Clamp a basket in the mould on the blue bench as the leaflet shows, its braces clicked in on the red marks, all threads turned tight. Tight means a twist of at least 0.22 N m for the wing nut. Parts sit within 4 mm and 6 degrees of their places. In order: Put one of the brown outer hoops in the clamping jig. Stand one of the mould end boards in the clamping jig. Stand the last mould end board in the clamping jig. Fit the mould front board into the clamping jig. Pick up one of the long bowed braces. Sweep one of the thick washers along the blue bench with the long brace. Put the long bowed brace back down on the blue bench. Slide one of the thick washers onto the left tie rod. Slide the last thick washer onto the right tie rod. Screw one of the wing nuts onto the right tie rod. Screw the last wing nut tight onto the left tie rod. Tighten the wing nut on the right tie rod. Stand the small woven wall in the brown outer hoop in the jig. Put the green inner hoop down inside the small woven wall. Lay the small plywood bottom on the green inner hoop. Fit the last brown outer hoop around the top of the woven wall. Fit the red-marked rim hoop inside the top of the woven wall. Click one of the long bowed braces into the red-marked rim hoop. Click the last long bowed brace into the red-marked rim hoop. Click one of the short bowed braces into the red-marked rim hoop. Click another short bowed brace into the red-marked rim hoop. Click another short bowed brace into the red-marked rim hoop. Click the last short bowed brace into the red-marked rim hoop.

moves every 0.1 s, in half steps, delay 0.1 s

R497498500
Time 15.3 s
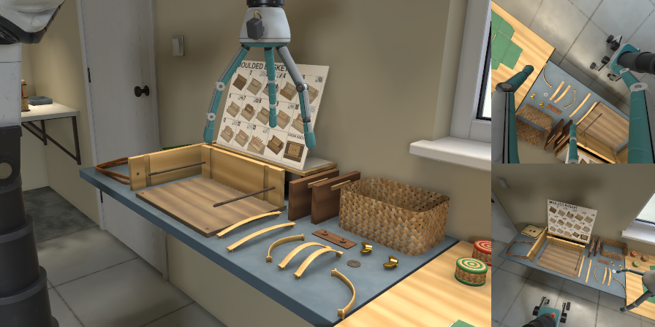C516 R508539431500600500426500567175t500404700i583548700m417548700e469466351

R497496500t500506500i495497500m505497500
R497492500t500512500i490494500m510494500
Rt500512500i490494500m510494500
R497492503t500511500i491495500m509495500
Rt500511500i490495500m510495500
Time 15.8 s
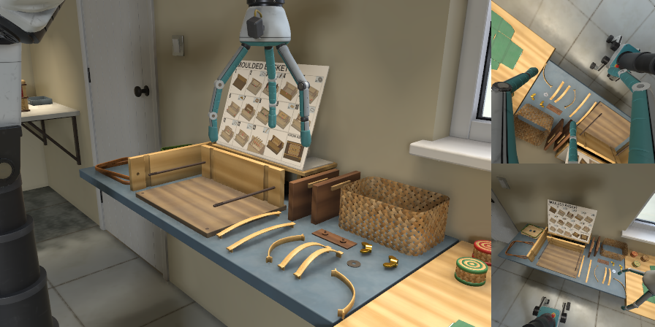C516 R508539431500600500426500567160t500413700i575543700m425543700e469466351

Rt500511500i490495500m509495500
Rt500511500i491495500m509495500
Rt500511500i491494500m509494500
Rt500511500i491494500m509494500
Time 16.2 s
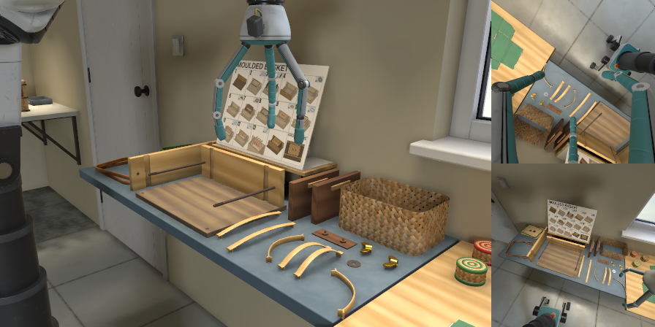C516 R508538431500600500426500567130t500429700i562536700m438536700e469466351

Rt500511500i490494500m510494500
R496496501t500511500i490495500m510495500
R493496501t500511500i490494500m510495500
Rt500511500i490494500m510494500
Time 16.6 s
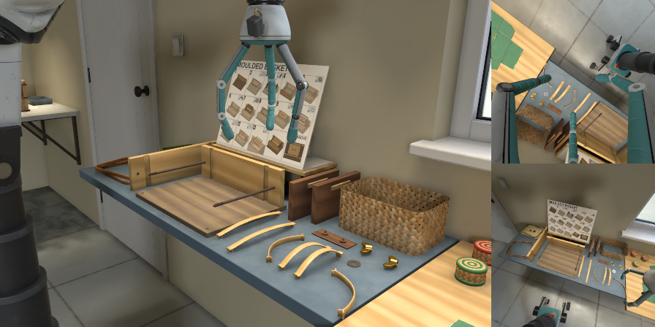C516 R508538431500600500426500567105t500442700i551530700m448530700e469466351

Rt500512500i490494500m510494500
Rt500512500i490494500m510494500
Rt500512500i490494500m510494500
Rt500512500i489494500m511494500
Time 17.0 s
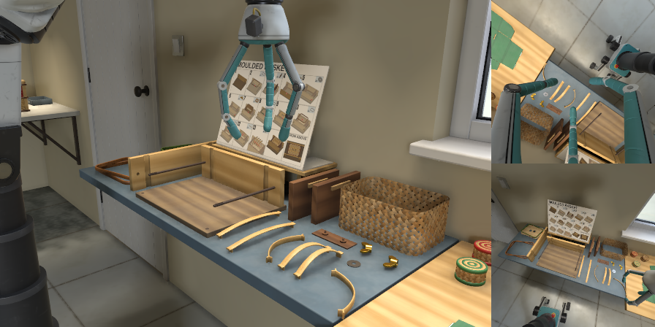C516 R508538431500600500426500567072t500459700i537521700m462522700e469466351

Rt500513500i489494500m511494500
Rt500512500i489494500m511494500
Rt500506500i495497500m505497500
Rt500503500i495497500m505497500
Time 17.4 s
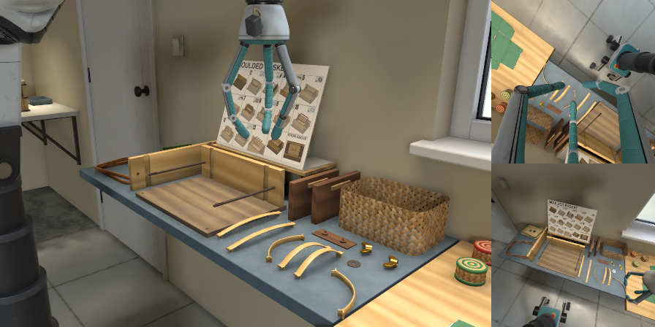C516 R508538431500600500426500567041t500475700i524514700m476514700e469466351

Rt500506498i493496498m506496498
R497498508503500500500t500501500i497498500m503498500
R493504522507498502500t500499500
R488510543514494504500
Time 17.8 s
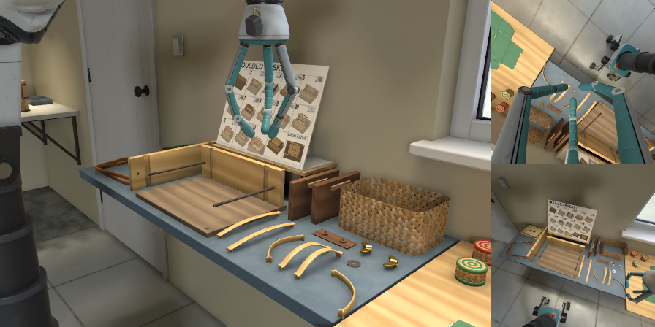C516 R508538431500600500426500567026t500481699i517510699m482510699e469466351

R483518568522490507500
R476520594531488507500
R471522617539488511500
R461520639547488514500
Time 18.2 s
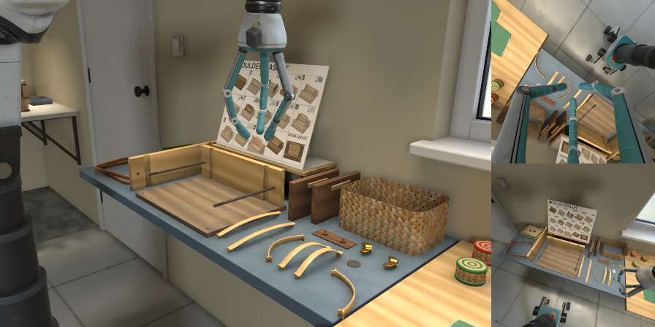C516 R506541442496599511423490563030t500478699i518510700m481511700e472469353

R454512656554488516500
R449504671560490516500
R446490680565494519500
R446478685568500522500
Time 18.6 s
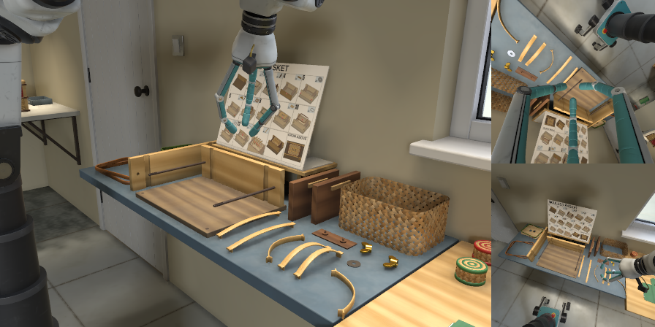C516 R498543469486591539421466551030t500478699i518510700m481511700e479475357

R449466686569506524500
R456458679567512524500
R465454671565520525500
R478454659558526526500e540552553
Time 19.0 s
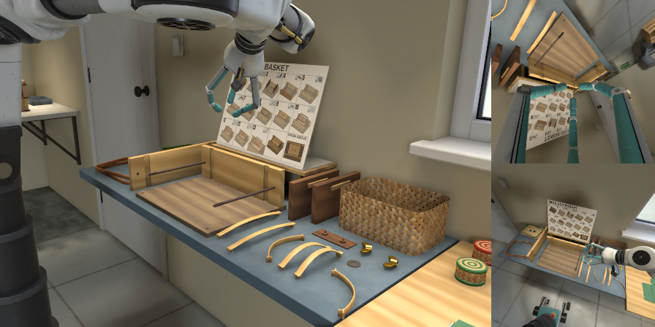C516 R489537503476567570428439533030t500478699i518510700m481511700e487484365

R492460647552532526500e538548557
R504470633544536525500e536546562
R515486618535542525500e533544561
R523502603527544524500e530544564
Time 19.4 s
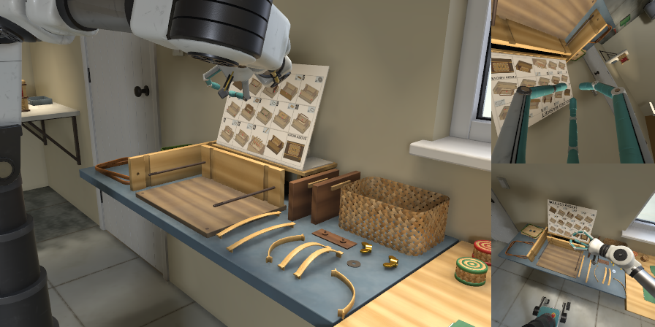C516 R487529527480541589441422522030t500478699i518510700m481511700e494493376

R526520586517546522500e526544565
R524534572509544519500
R522550558501542516500
R520558544495540512500
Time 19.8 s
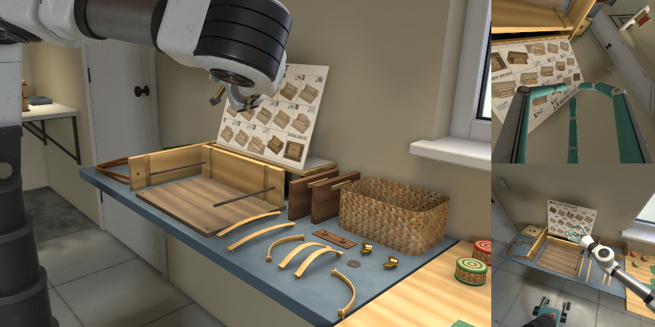C516 R494531546500525597461411523030t500478699i518510700m481511700e499500388

R517564531492536509500
R513562521488532508500
R508558512488526505500
R504550507487522504500
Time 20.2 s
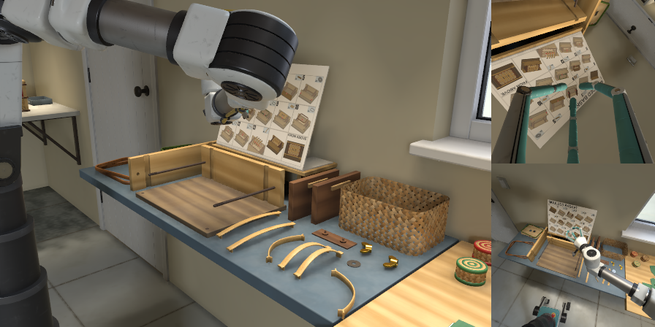C516 R499542552519529594473410534030t500478699i518510700m481511700e502505398

R501542501489516502500
R500530500491512502500
hold
hold
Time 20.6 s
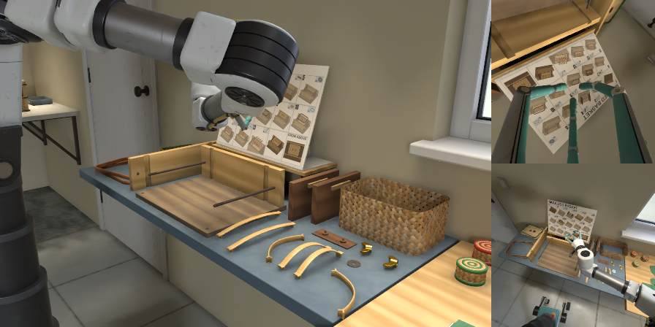C516 R500550553528536589479412542030t500478699i518510700m481511700e503508403

R497500500
hold
hold
R463510525
R431522549497500500500e505530568
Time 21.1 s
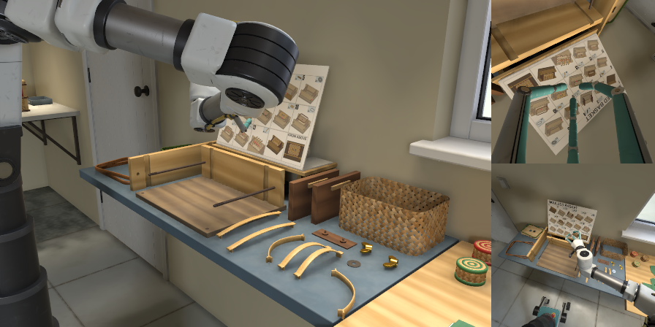C516 R500551553529537588480412543030t500478699i518510700m481511700e503508404

R401530570488502505500e510528607
R394530573478504512500e510512628
R389524567465508524500e511488641
R383522559456512534500e503472653
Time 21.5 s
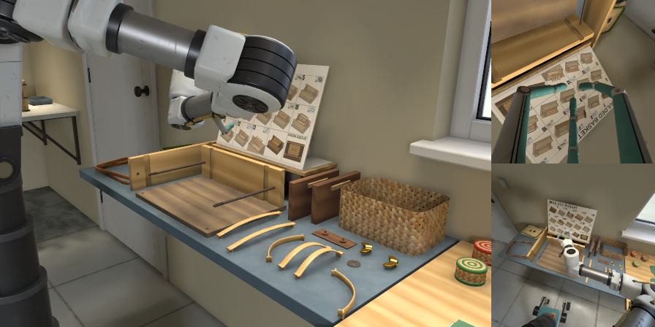C516 R485557564528544585484415550030t500478699i518510700m481511700e504513420

R378518550451514538500e494462658
R375516540450516537500e481460659
R372516531451518536500e469464654
R371514524453520531500e458468648
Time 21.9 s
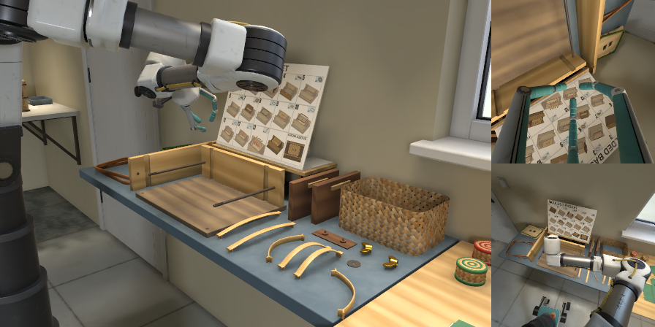C516 R468562571523568570504427569030t500478699i518510700m481511700e503508447

R370514520454520530500e447476639
R370514517455522527500e439484630
R369514515456522526500e429488625
R370516514456522523500
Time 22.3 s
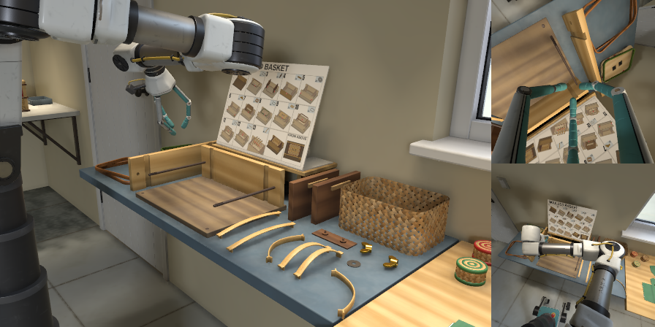C516 R443567573515589543526454585030t500478699i518510700m481511700e495504472

R372520513456522523500
R373524511455524522500
R375532510456524520500
R376540509459524518500
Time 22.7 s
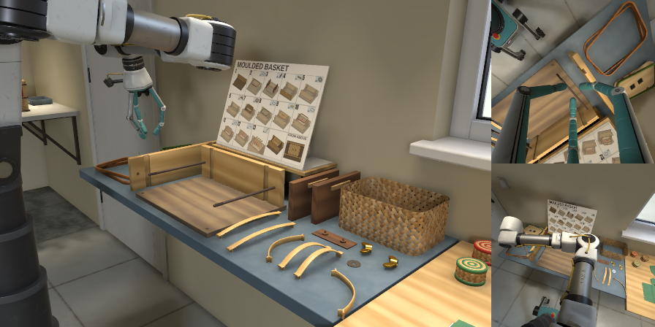C516 R421571574507598517543482588030t500478699i518510700m481511700e480504492

R381552505471524513500
R389556502483524508500e418534546
R424544499494518503500e449524527
hold
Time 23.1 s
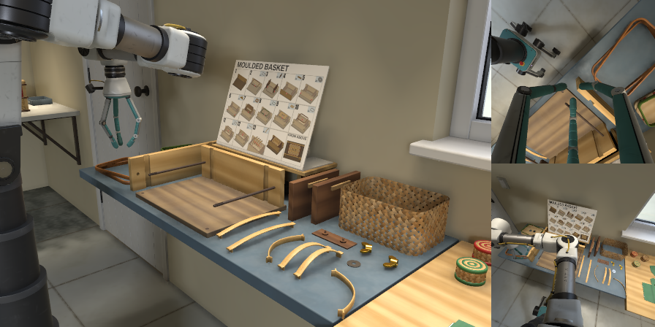C516 R401580574501600500556500583030t500478699i518510700m481511700e463509505

hold
R499500499
hold
hold
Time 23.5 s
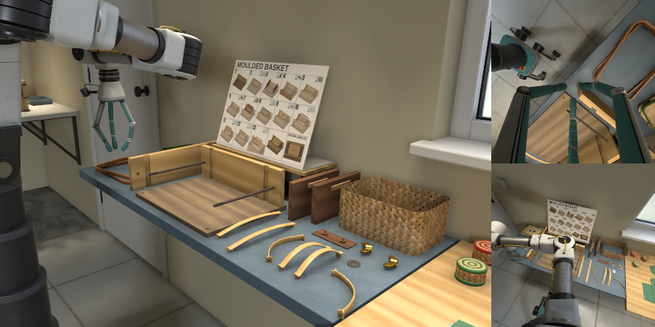C516 R398582574501600500558500581030t500478699i518510700m481511700e460510506

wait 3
R499500499
hold
hold
B502504500
B506514500
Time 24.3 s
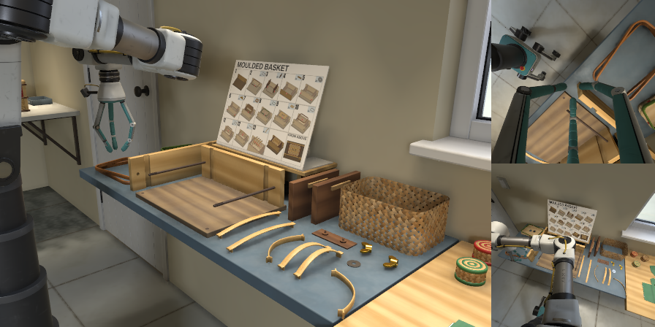C516 R398582573501600500558500582030t500478699i518510700m481511700e460510506

R497498503 B512528500
B517541500
B521550500
B523553500
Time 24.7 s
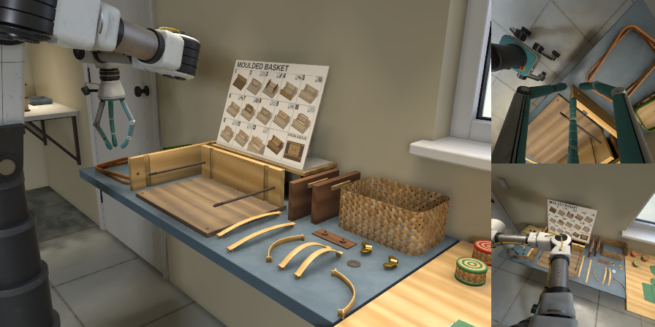C516 R395582582500600501558499582030t500478699i518510700m481511700e455510517

B522550500
B519541500
B514529500
B507514500
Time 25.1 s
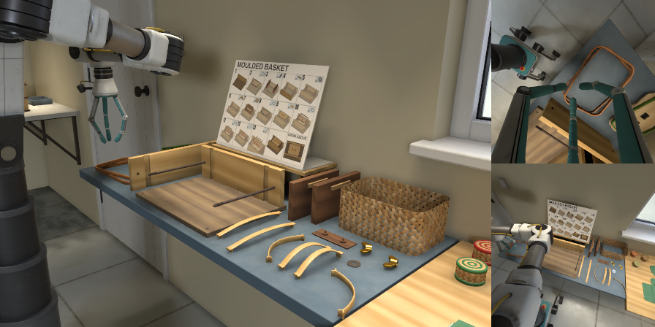C516 R383583606501600499558500582030t500478699i518510700m481511700e445510538

hold
hold
hold
hold
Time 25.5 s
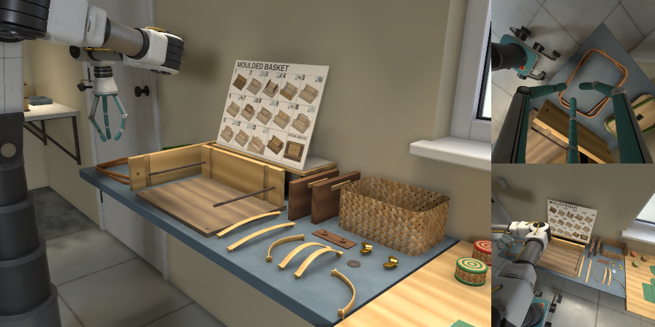C516 R383582608501600500558499582030t500478699i518510700m481511700e447510540

hold
hold
hold
hold
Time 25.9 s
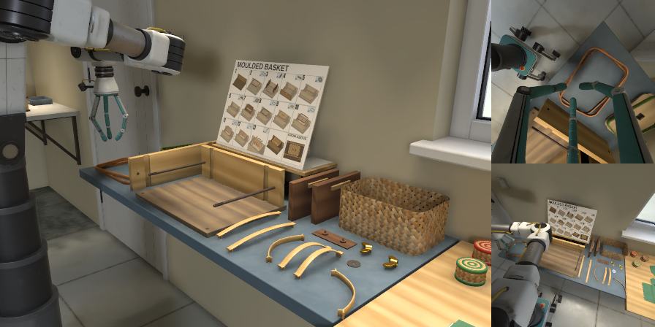C516 R383582608501600500558500582030t500478699i518510700m481511700e445510541

hold
hold
R499546499 B500500500
R499592499
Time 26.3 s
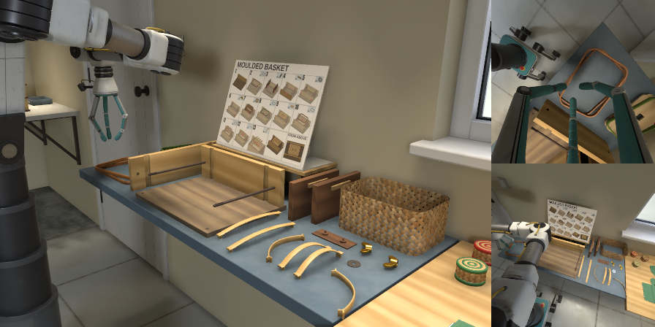C516 R382582609501600500558500582030t500478699i518510700m481511700e445510541

R497632497
R496636498
R497622497e478556487
R499600499e482542489
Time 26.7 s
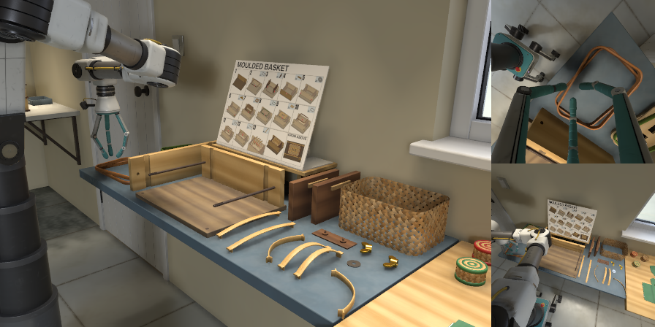C516 R383597609501600500558500581030t500478699i518510700m481511700e442519539

R499562499
hold
hold
hold
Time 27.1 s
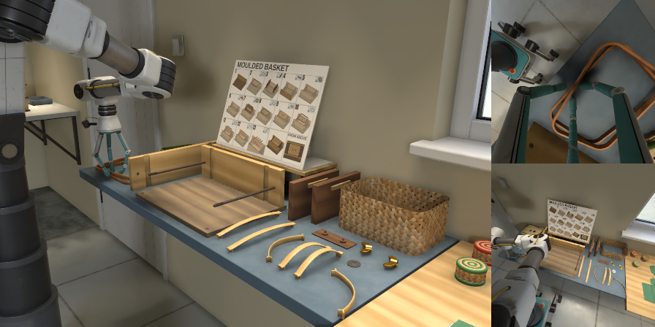C516 R382614608501600500558500582030t500478699i518510700m481511700e439525538

hold
Rt500505500i495497500m505497500
hold
Rt500505500i495497500m505497500
Rt500505500i495497500m505497500
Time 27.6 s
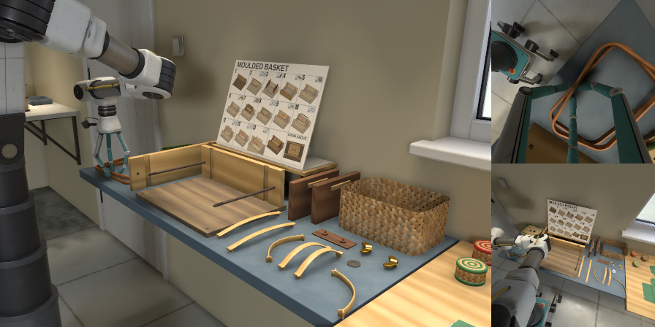C516 R382614608501600500558500582022t500482699i515508700m485509700e439525538

Rt500505500i495497500m505497500
Rt500505500i495497500m505497500
Rt500505500i495497500m505497500
Rt500501500i495497500m505497500
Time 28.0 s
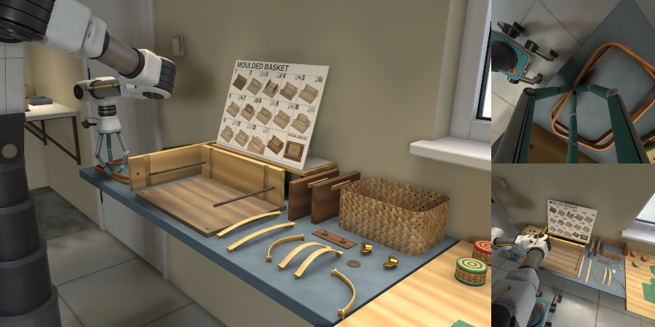C516 R382614608501600500558500582009t500488700i509505700m490505700e439525538

Rt500500499i500500499m505497499
Rt500506498i493495497m506495497
Rt500519493i481488490m518489490
Rt500529488i468481482m531481482
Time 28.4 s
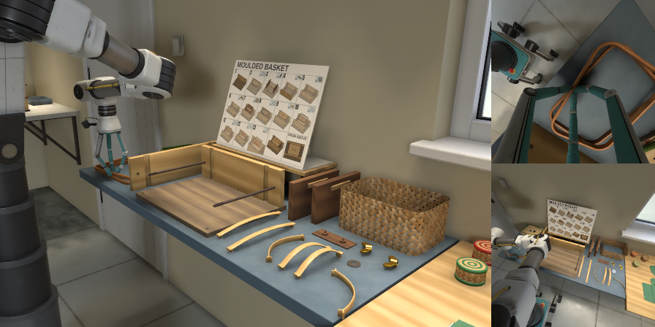C516 R382614608501600500558500582003t500489699i506504699m495504699e439525538

Rt500531486i465479479m535478478
Rm534479479
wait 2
R499466501i466478479
R497430503
R497394500
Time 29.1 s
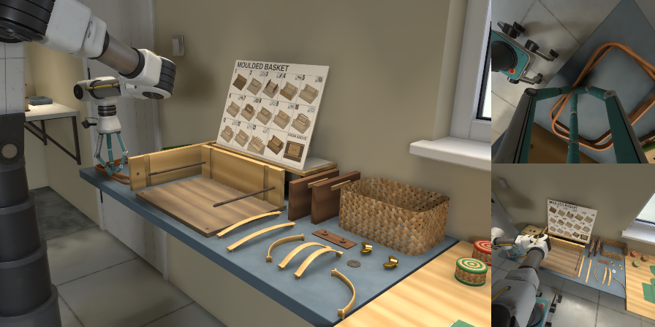C516 R382613608501600500558500582000t500491698i504504699m497504699e440525538

R499378493e528446507
R506374476e541438501
R514378458
R527398431499500501500
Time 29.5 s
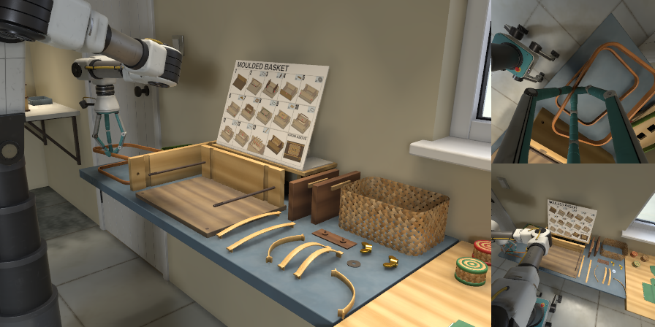C516 R383594608501600501558499582000t500492698i504504699m497504699e444516539

R542418412
R558442400
R571456399
R583472401
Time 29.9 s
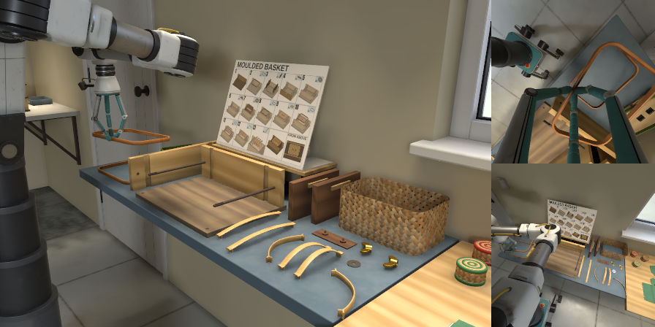C516 R389579594500600501558499582000t500492698i504504699m497504699e457510532

R590480406499502499500e586490404
R598490412499506499500e582488397
R601496418499512499500e577488391
R605502422499516499500
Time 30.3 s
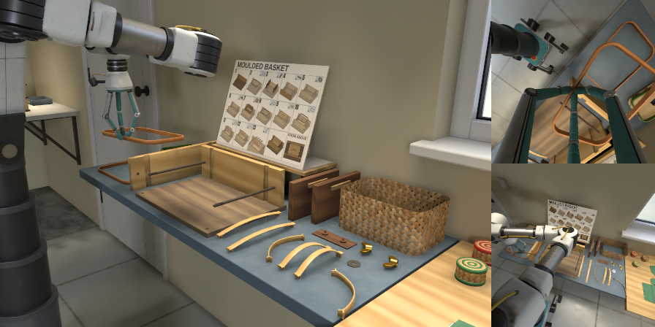C516 R405575578500600501559499581000t500492698i504504699m497504699e472509516

R607508428499518499500
R607518431500518497500
R606528432500518497500
R603540432502518496500
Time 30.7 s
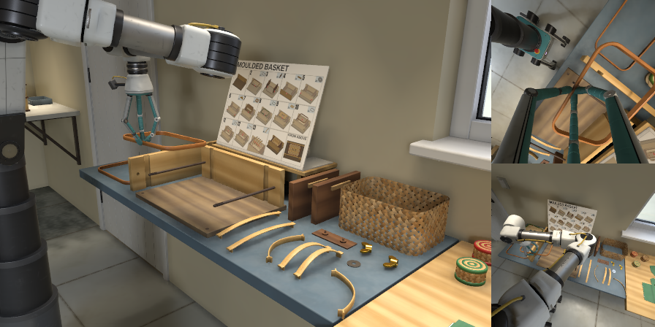C516 R424576565500600501566499575000t500492698i504504699m497504699e483508496

R599550433502518496500
R593562433502514496500
R586574437e512512387
R578584441502504496500e506514396
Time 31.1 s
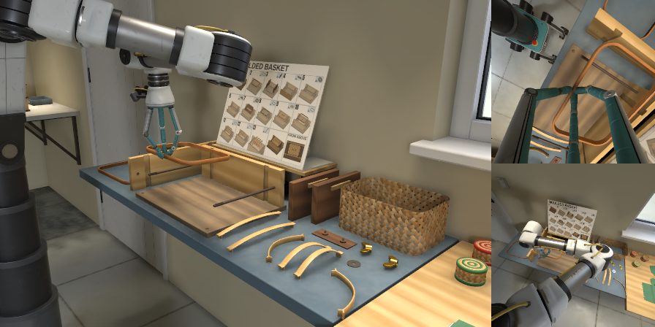C516 R441585554502600502574497567000t500492698i504504699m497504699e488510475

R570592443e500518404
R561600448502500496500e493524417
R549600453503500497500e491522433
R531572469e493516456
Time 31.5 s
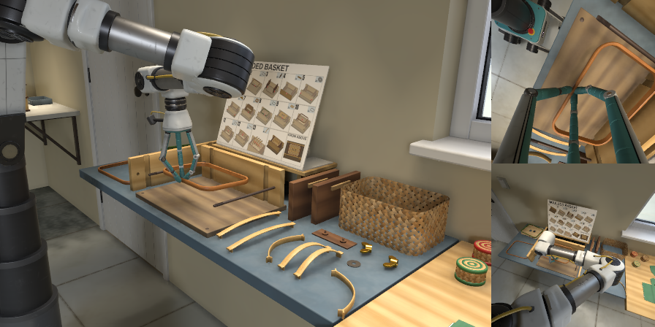C516 R454600544503600503575496566000t500492698i504504699m497504699e488514459

R514538485
hold
R497500500
hold
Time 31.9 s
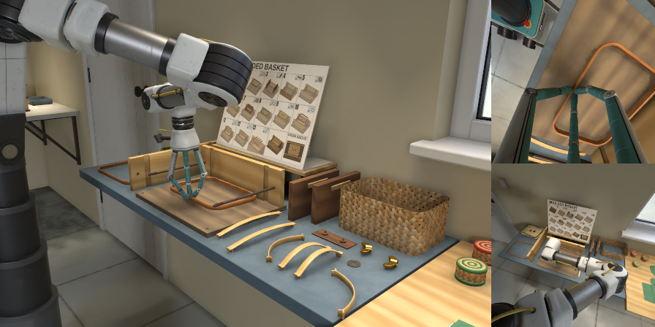C516 R459610540504600504575495566000t500492698i504504699m497504699e488516454

hold
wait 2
R497496503
hold
hold
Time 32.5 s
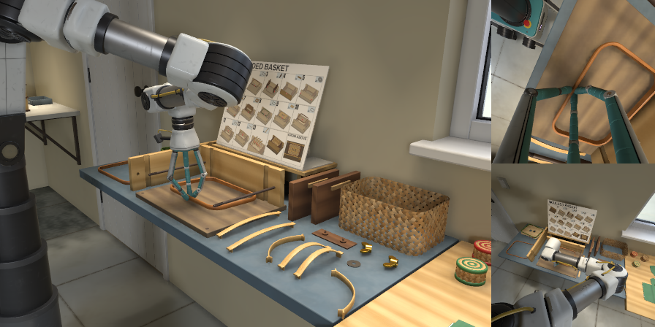C516 R459610540504600504575494566000t500492698i504504699m497504699e487516454

R497496500
hold
hold
R503512506503502495500
R507526510505502490500
